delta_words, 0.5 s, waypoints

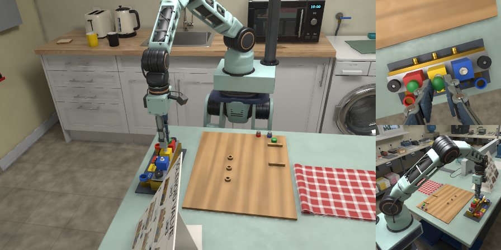R -110 576 871, 0 100 0, -19 0 -98, 21. Base. Camera 709, -3 51 86, 100 5 0

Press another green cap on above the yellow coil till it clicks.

R down 18 near 1 close 21 B500500500
